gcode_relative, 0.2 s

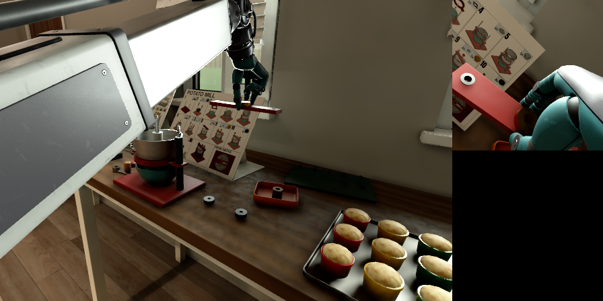R 815 121 257, 0 1 -100, 100 -4 0, 32, tips 15 23 122, 23 70 123, 7 70 123, -8 29 71, -16 29 63. Base. Camera 229 -182 331, 81 49 -30, 53 -85 4

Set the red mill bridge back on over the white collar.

G91 G1 X8.1 Y43.0 Z9.6 A0.0 B0.0 C0.0 S17.1
